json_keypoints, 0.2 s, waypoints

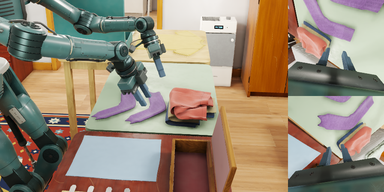R 588 -60 848, 39 27 -88, 24 89 38, 31. L 614 196 837, 38 -29 -88, -19 90 -38, 39. Base. Camera 778 -1211 1414, -15 89 -43, 99 16 0
{"right": {"points": [541.6, -92.8, 953.3, 582.2, -82.9, 838.1, 594.1, -37.7, 857.3]}, "left": {"points": [568.4, 230.2, 941.9, 608.6, 222.4, 825.3, 620.1, 169.1, 847.7]}, "base": [0.0, 0.0, 0.000]}

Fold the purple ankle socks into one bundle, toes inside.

{"right": {"points": [534.0, -76.7, 947.0, 562.5, -74.5, 827.6, 580.7, -28.6, 844.1]}, "left": {"points": [569.8, 226.7, 936.3, 597.8, 225.3, 816.0, 611.1, 170.8, 834.1]}, "base": [-0.1, 0.0, 0.000]}
